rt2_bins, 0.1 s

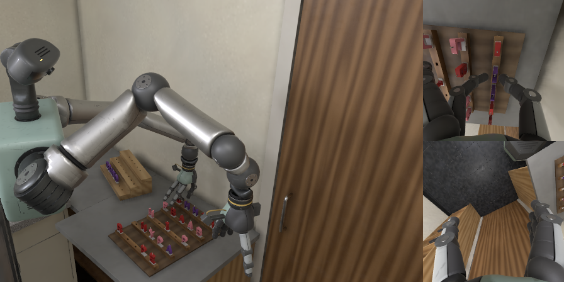R 501 -452 1297, 0 0 -100, 0 100 0, 126, tips 0 -75 145, 23 74 147, 0 74 147, -23 74 147. L 638 269 950, -7 -1 -100, 94 34 -7, 17, tips 0 18 145, 23 -102 129, 0 -17 146, -23 -103 129. Base. Camera 101 -1130 2006, 38 81 -45, 92 -40 5

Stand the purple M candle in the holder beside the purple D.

0 128 128 128 128 128 128 0 128 128 128 128 128 128 128 128 128 128 128 128 129 127 124 129 126 128 220 128 128 128 128 128 128 128 128 128 128 128 128 128 128 128
